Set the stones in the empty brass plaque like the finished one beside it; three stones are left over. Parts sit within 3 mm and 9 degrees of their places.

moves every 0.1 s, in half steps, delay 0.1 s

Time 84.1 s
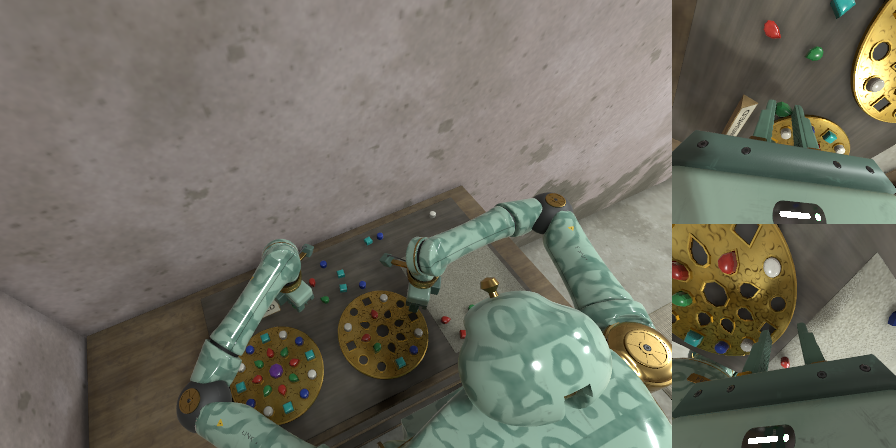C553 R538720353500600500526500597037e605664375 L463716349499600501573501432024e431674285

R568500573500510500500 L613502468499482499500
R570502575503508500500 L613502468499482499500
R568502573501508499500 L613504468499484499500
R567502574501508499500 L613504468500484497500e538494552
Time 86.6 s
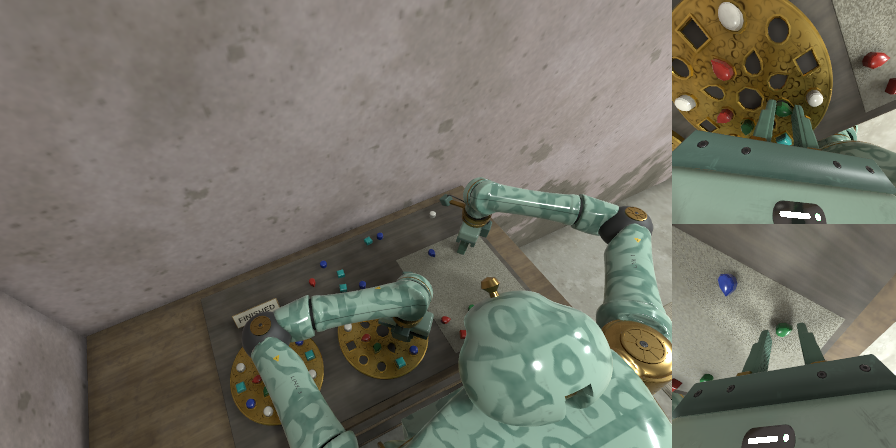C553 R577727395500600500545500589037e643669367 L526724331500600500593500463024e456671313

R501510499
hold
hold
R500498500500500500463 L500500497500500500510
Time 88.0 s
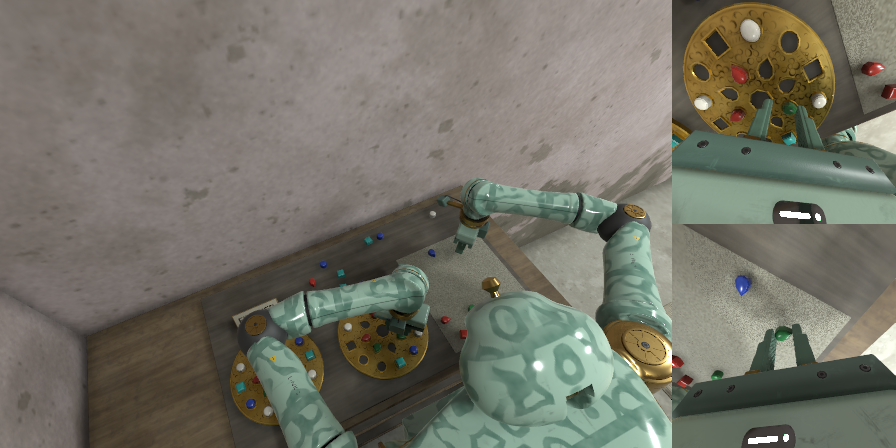C553 R571722390500600500545500589024e639666369 L521719337500600500594500467033e452668311

R424488434500496500500 L432496571503490500500e481506482
R425490431500496500500 L431498573501490501500e485508487
R423492432499496501500 L431500573500490500500
R424492434499496501500 L434500573500490500500
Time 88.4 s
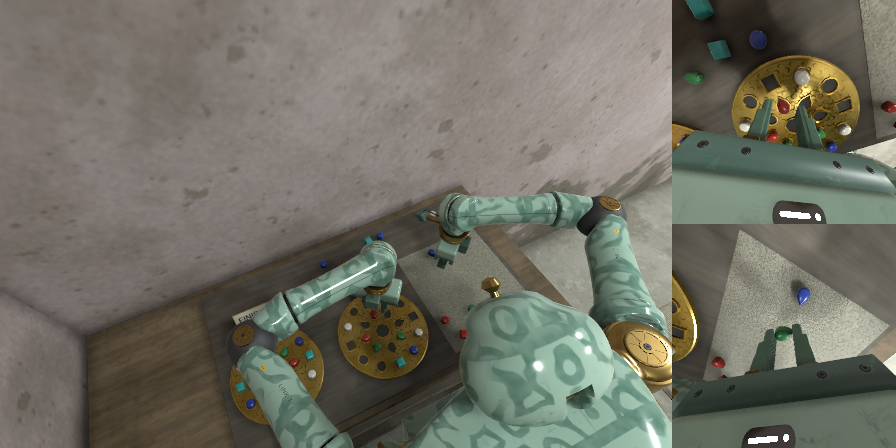C553 R555720377500600501542499591024e625664373 L507719352500600500596500473033e449669308

R425494431e419498510 L432502574503490500500
R425494431500496500500 L432502574504492502500
R424496434499496501500 L432504571501492501500
R423496432499496501500 L434504573501490501500
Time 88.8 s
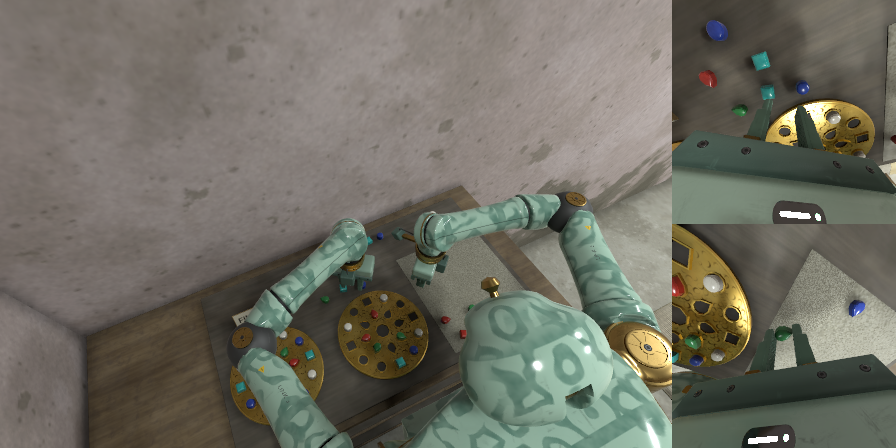C553 R539719363500600501540499592024e608662375 L492719367501600500598499479033e451670310

R427498434500496500500 L437506570501490501500
R431500438500496500500 L440508567501490501500
R444504449499496501500 L450510555503492503500
R460506463499496501500e454512489 L465510538504492502500
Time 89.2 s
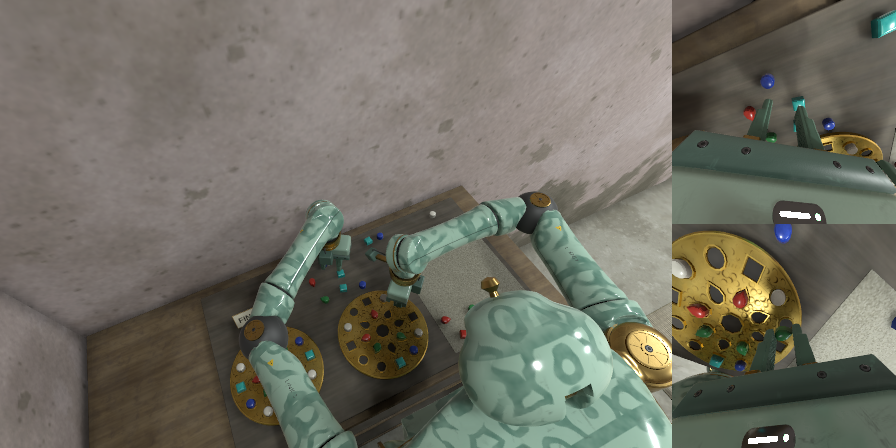C553 R524719350501600500537499593024e590661373 L479721382501600499599499487033e458670314

R478504479 L482506522
L497502508501498501500
L501498501
hold
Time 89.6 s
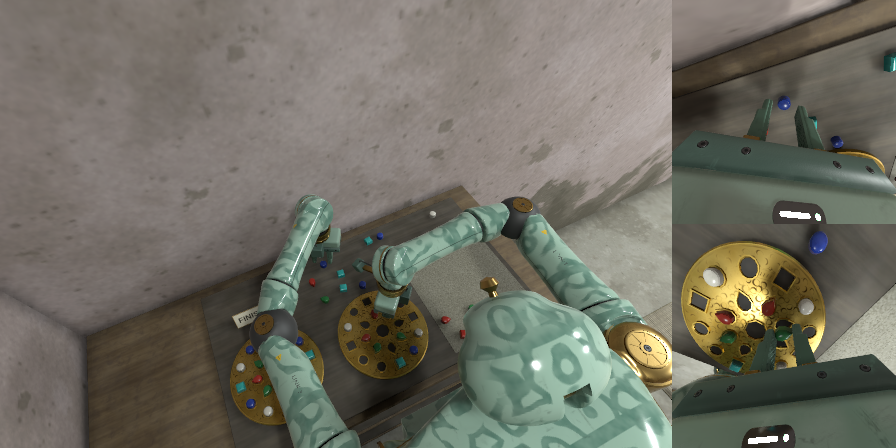C553 R519720347500600500536500593024e587662372 L476723386500600500599500489033e460671315

R501502499
R501512499500502500500
R503520497500506500500 L501500499
R501522499 L500510497
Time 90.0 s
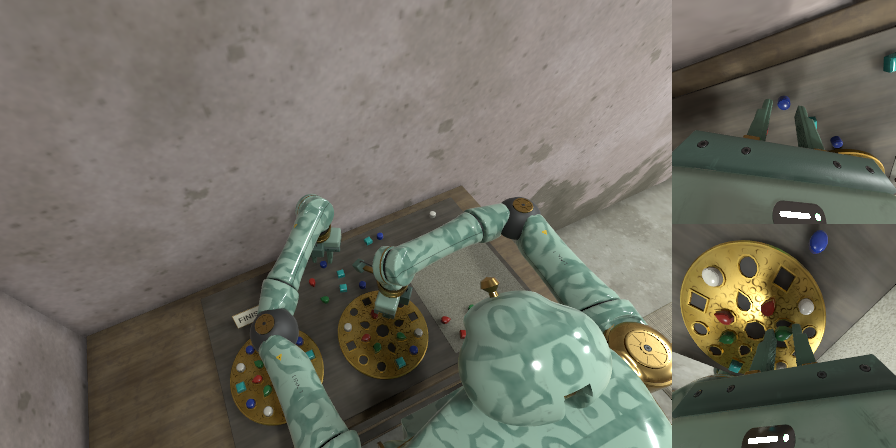C553 R520722347500600500537500593024e587664372 L476722386500600500599500489033e459671315

R501520499 L500520494
R501516499 L500522497
R500510500 L501520499
L501512499
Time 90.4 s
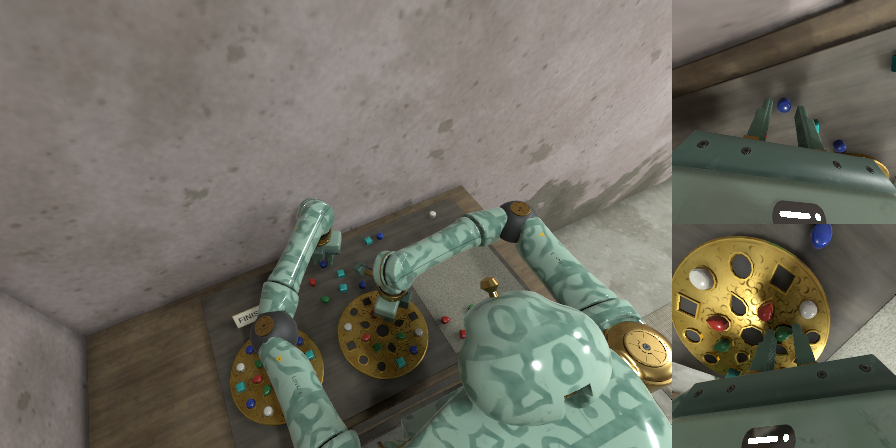C553 R520725347500600500538500592024e587666372 L476726385500600500599500490033e459673315

hold
hold
R501500499500500500510 L500498500500500500467
R501500499500500500509
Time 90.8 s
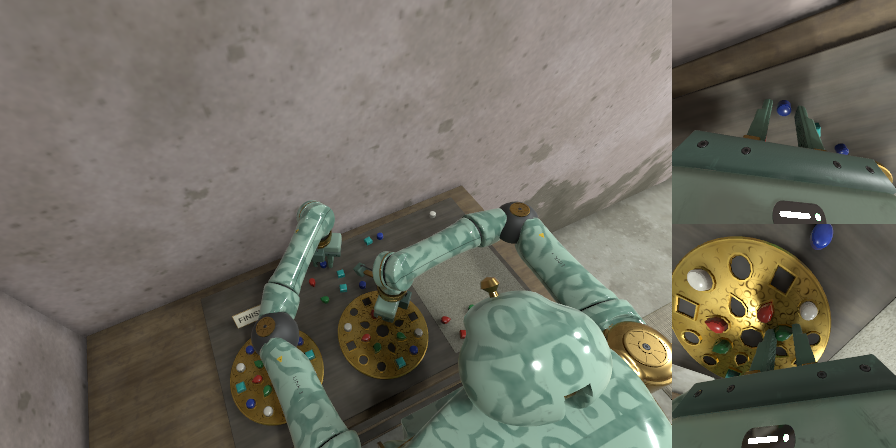C553 R520726347500600500538500592028e587666372 L476728385500600500599500489033e459674315

hold
R501498499
R501496499 L501494499
R501480499 L501480499
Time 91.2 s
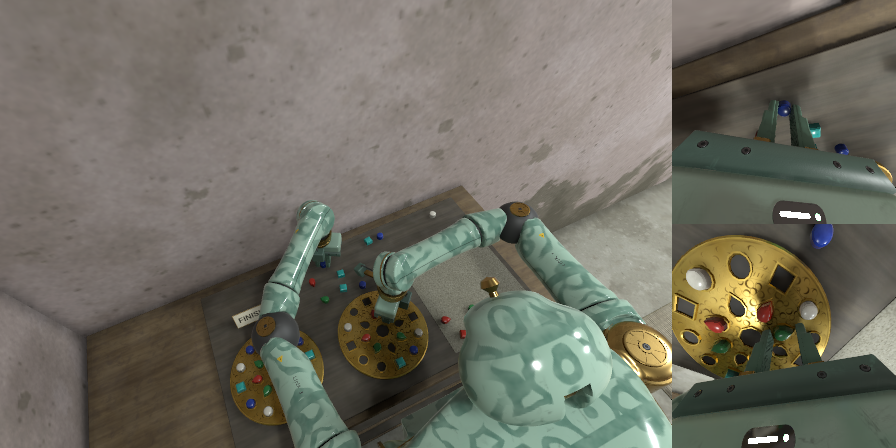C553 R520726347500600500538500592033e587666372 L476727385500600500599500489018e460674315

R503466503 L502466496
R513468526501502501500 L507468488
R527482552500506500500 L514478476
R538490576500508500500 L521486467
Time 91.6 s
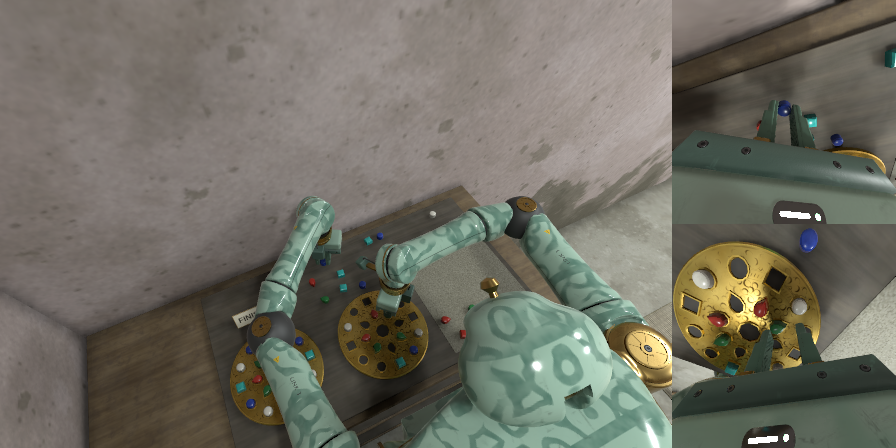C553 R523720352500600500540500592033e592662373 L477722383500600501599500489018e457671314

R544494588500508500500 L523486460
R546496594500506500500e562512508 L524488456
R549498596501506499500e558514506 L527490453
R549500596501508499500 L527494453
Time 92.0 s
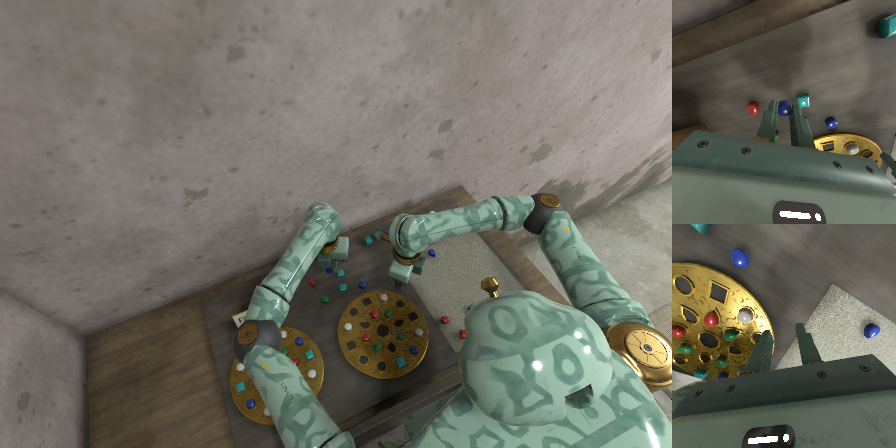C553 R532720371500600500545500590033e605664375 L482719374499600501599501489018e451670309

R546500594501508499500 L526494454
R548500595501508501500 L526492454
R546500594501506501500 L527494453
R548502595503508500500 L526496454
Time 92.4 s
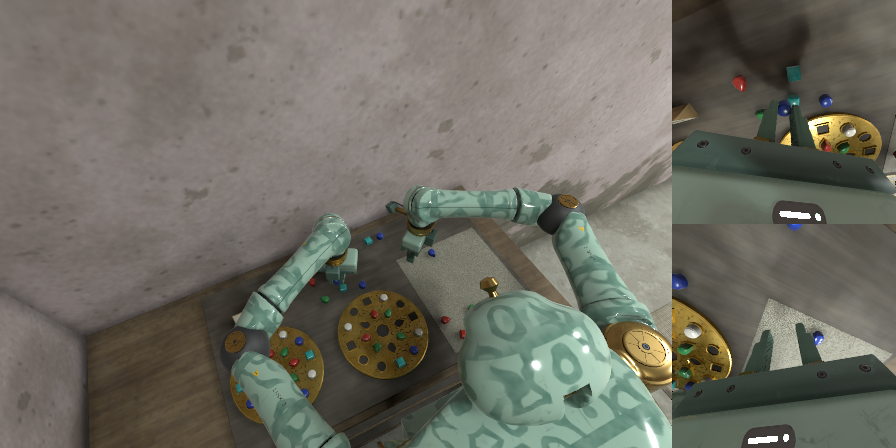C553 R543720391500600499549501587033e613666375 L487718365499600501599501489018e446669306

R546504594501508499500 L527496456e488502487
R548504595501508499500 L526496454
R548504595500506500500 L527498453
R546506591501506501500 L526500457
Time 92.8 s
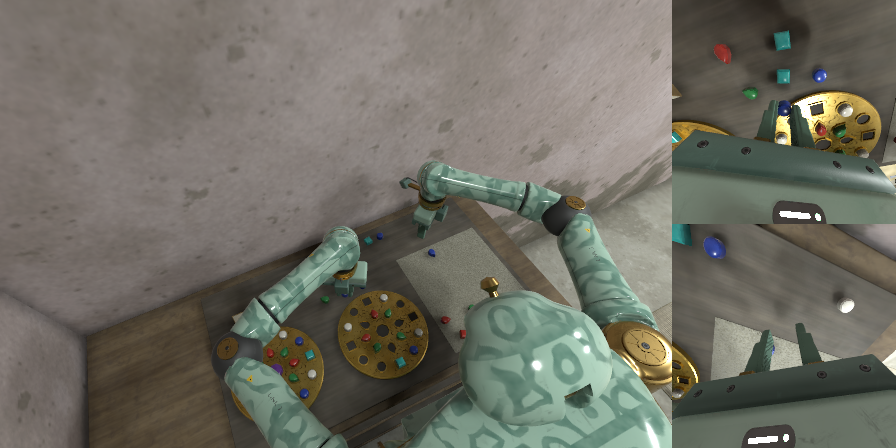C553 R553721411500600499554501584033e615667375 L493718355500600501599501489018e443668303

R542508586503508500500 L523502460
R534510569503508500500 L519504468
R522510550503506500500 L515504475
R512506527 L508504485
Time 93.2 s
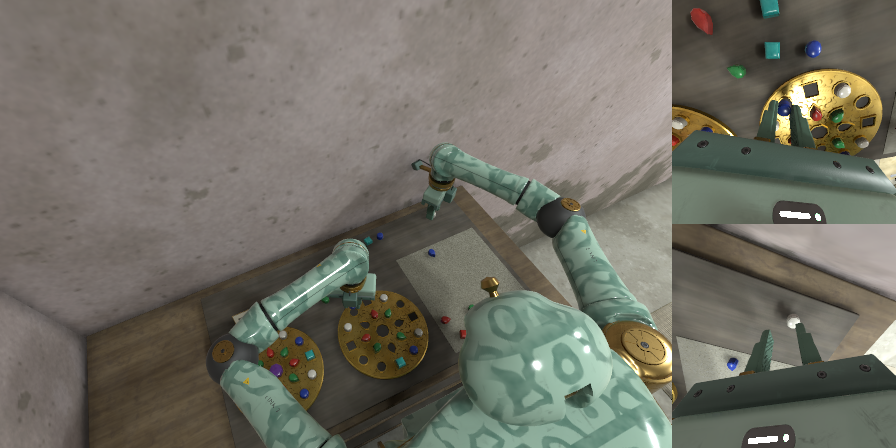C553 R561723426500600500558501581033e612668375 L497719349500600500599500489018e442668302

R503500509501502499500
hold
hold
hold
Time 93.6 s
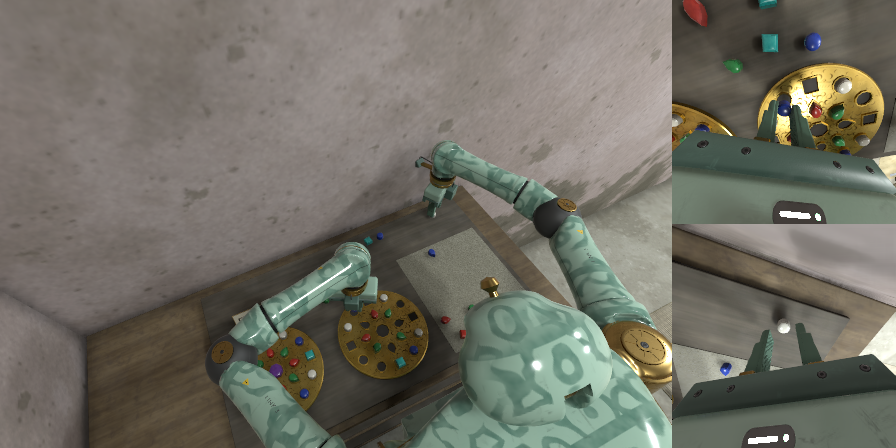C553 R561723427500600500559500581033e611668375 L497719348500600500599500489018e442668302

hold
hold
R499498499
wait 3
L501510499
L501522499
R500508500 L500524497
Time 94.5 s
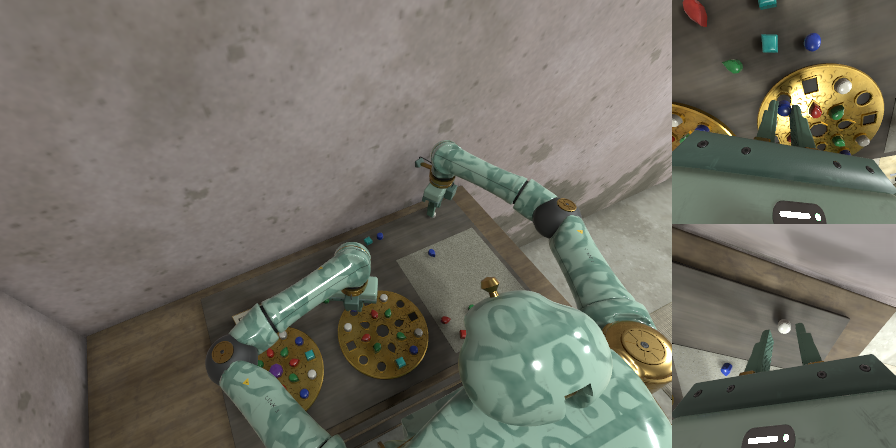C553 R561723427500600500559500581033e611668375 L497720348500600500599500489018e442670302

R501520499 L499520499
R501524499 L501514499
R501520499 L501508499
R500512500 L501504499
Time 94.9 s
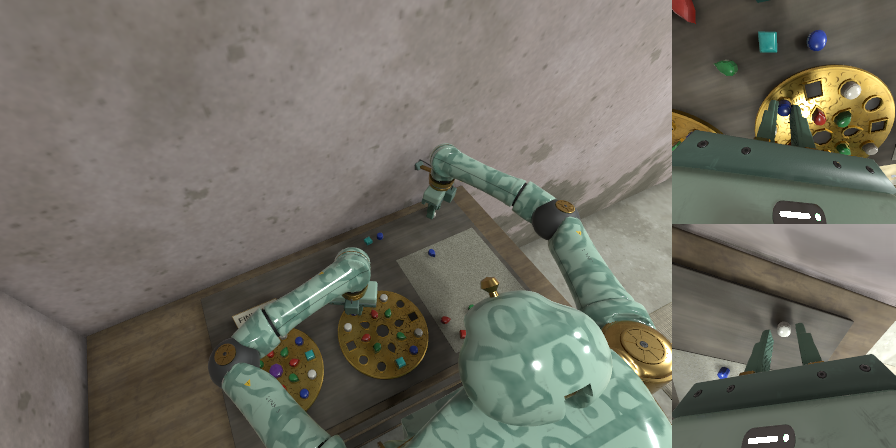C553 R561727427500600500559500581033e611671375 L497724348500600500599500489018e442672301

hold
hold
R501498499501500501467 L501502499500500500510
L501502499500500500509
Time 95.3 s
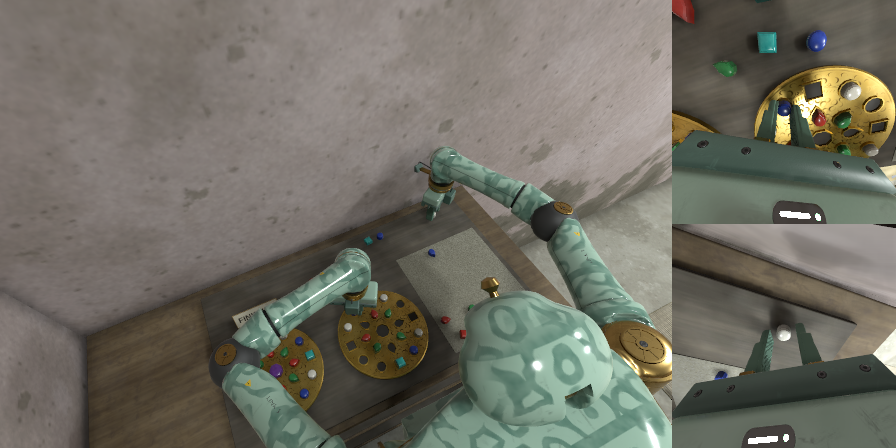C553 R561728427500600500559500581031e611671374 L497724348500600500599500489018e442672301

hold
R499498499
R499496499 L499496499
R499480499 L499480499
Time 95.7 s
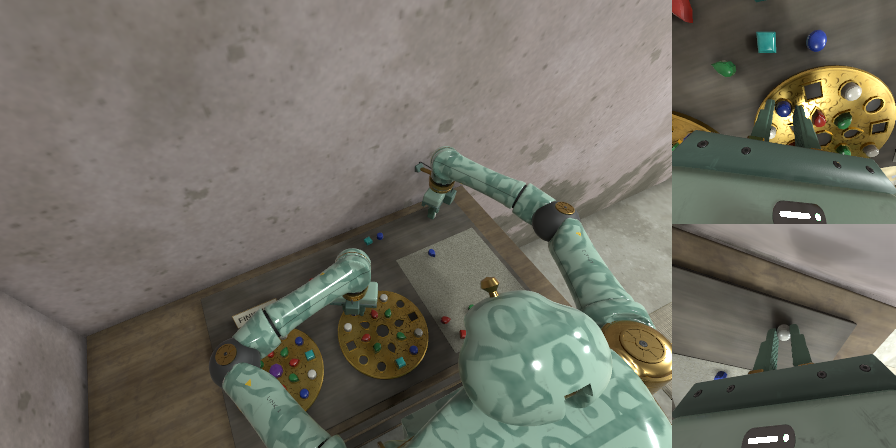C553 R561728427500600501559500581018e612671374 L497725348500600500599500489027e442672301

R497466494 L500466500500500500504
R490466469500498500500 L498470507500496500500
R478478438499494499500 L497484514500492500500
R468486415499494499500 L494494520500490500500
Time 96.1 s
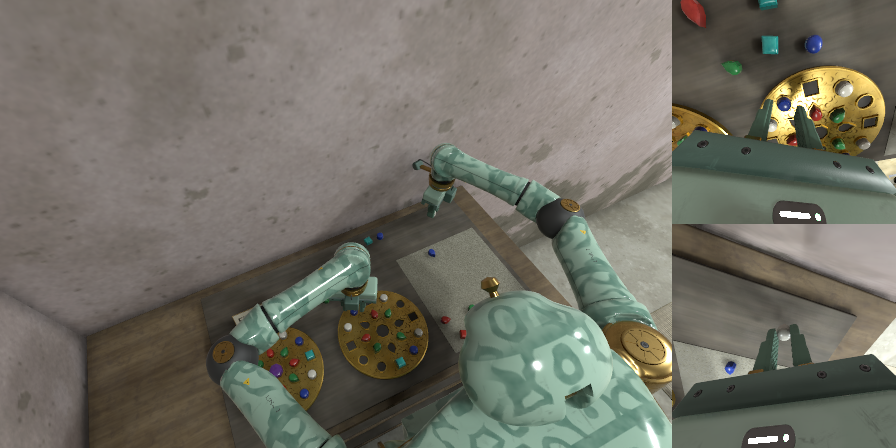C553 R559723421500600501557499582018e615668375 L496720349500600500600500492031e442668302

R458488400497494500500 L492496524500490500500
R457490390499494501500 L492496527500490500500
R457492390499492501500 L493496528501490499500e511506509
R457494390497492500500 L492498527501492499500
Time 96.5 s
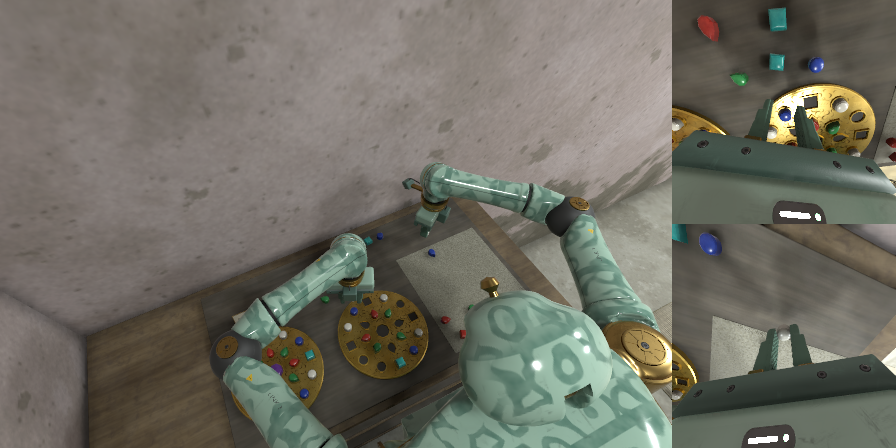C553 R549721400500600501553499585018e618667374 L495719355500600500600500500031e444668304

R456494388497494500500 L492500527501492501500
R456496388499494499500 L492500527501490501500
R456494391499494499500 L492500527501490501500
R456494388499492499500 L491500528500490500500
